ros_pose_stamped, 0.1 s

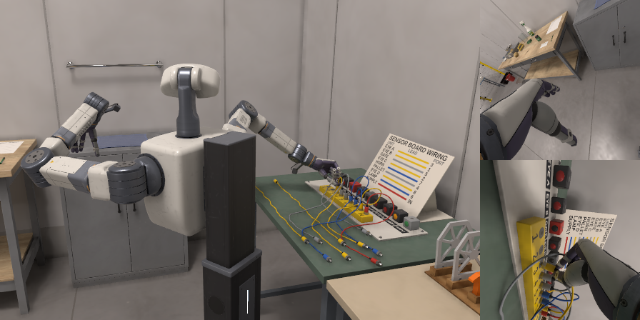R -112 -774 79, -79 27 -55, -33 -94 1, 0, tips 13 38 125, 16 54 126, 6 44 71, -10 40 64, -21 39 57. L 601 -7 279, 0 0 -100, -100 0 0, 96, tips 15 12 123, 21 -106 124, 4 -106 125, -13 -107 122, -28 -104 102. Base. Camera -800 889 710, 57 -77 -29, -80 -60 0
right_pose: {position: {x: -0.1123, y: -0.7737, z: 0.0793}, orientation: {x: -0.869, y: 0.149, z: 0.466, w: 0.075}}
right_gripper: {position: 0.0000}
right_thumb: {thumb_x: 0.0130, thumb_y: 0.0376, thumb_z: 0.1249}
right_index: {index_x: 0.0161, index_y: 0.0543, index_z: 0.1263}
right_middle: {middle_x: 0.0062, middle_y: 0.0436, middle_z: 0.0712}
right_ring: {ring_x: -0.0101, ring_y: 0.0400, ring_z: 0.0637}
right_little: {little_x: -0.0210, little_y: 0.0393, little_z: 0.0573}
left_pose: {position: {x: 0.6007, y: -0.0067, z: 0.2786}, orientation: {x: 0.708, y: -0.707, z: 0.001, w: 0.001}}
left_gripper: {position: 0.0960}
left_thumb: {thumb_x: 0.0150, thumb_y: 0.0120, thumb_z: 0.1231}
left_index: {index_x: 0.0211, index_y: -0.1056, index_z: 0.1242}
left_middle: {middle_x: 0.0040, middle_y: -0.1062, middle_z: 0.1253}
left_ring: {ring_x: -0.0126, ring_y: -0.1069, ring_z: 0.1215}
left_little: {little_x: -0.0282, little_y: -0.1044, little_z: 0.1022}
base: {forward: 0.0000, left: 0.0000, turn_left: 0.000}

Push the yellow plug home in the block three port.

right_pose: {position: {x: -0.1112, y: -0.7738, z: 0.0671}, orientation: {x: -0.871, y: 0.147, z: 0.462, w: 0.078}}
right_gripper: {position: 0.0001}
right_thumb: {thumb_x: 0.0167, thumb_y: 0.0591, thumb_z: 0.1161}
right_index: {index_x: 0.0200, index_y: 0.0309, index_z: 0.1165}
right_middle: {middle_x: 0.0062, middle_y: 0.0436, middle_z: 0.0682}
right_ring: {ring_x: -0.0102, ring_y: 0.0404, ring_z: 0.0615}
right_little: {little_x: -0.0204, little_y: 0.0393, little_z: 0.0561}
left_pose: {position: {x: 0.6007, y: -0.0086, z: 0.2787}, orientation: {x: 0.708, y: -0.707, z: 0.000, w: 0.000}}
base: {forward: -0.0001, left: 0.0001, turn_left: 0.000}
